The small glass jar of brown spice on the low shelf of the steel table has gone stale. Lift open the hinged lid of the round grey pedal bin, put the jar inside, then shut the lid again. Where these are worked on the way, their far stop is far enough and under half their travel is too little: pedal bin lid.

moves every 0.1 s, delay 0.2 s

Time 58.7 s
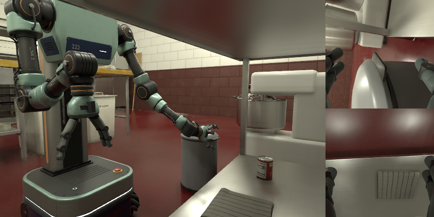C506 R448545396504600497559500581126t500425646i512574647m488574647e385512442 L583576555576535555485592463109t500563646i512438647m488437647e481506545

L510492477497504498500
L507494485
L503496493499501500500
hold
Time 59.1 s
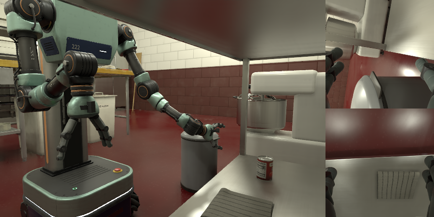C506 R448545396504600497559500581126t500425646i512574647m488574647e385512442 L587573545579535550485590460109t500564646i512438647m488437647e483505540

hold
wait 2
L500499500
hold
L500499500
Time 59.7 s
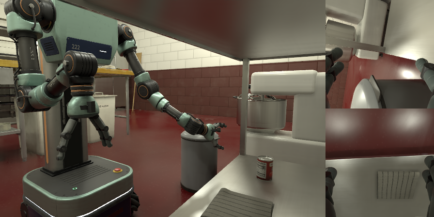C506 R448545396504600497559500581126t500425646i512574647m488574647e385512442 L588573544580535549485590459109t500564646i512438647m488437647e483505540

hold
hold
hold
hold
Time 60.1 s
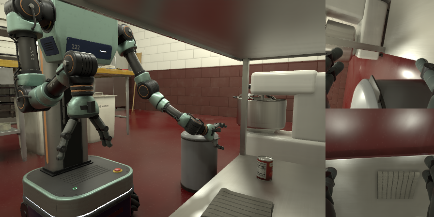C506 R448545396504600497559500581126t500425646i512574647m488574647e385512442 L588573544580535549485590459109t500564646i512438647m488437647e483505540

hold
hold
hold
hold
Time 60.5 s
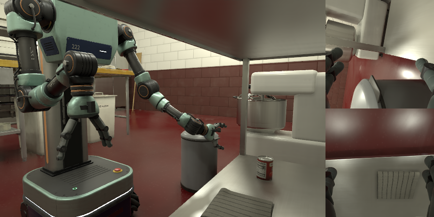C506 R448545396504600497559500581126t500425646i512574647m488574647e385512442 L588573544580535549485590459109t500564646i512438647m488437647e483505540

hold
hold
hold
hold
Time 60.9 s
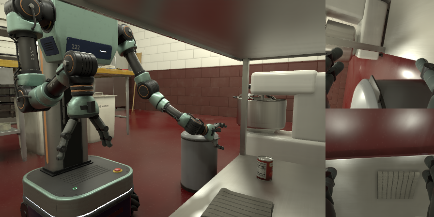C506 R448545396504600497559500581126t500425646i512574647m488574647e385512442 L588573544580535549485590459109t500564646i512438647m488437647e483505540

done
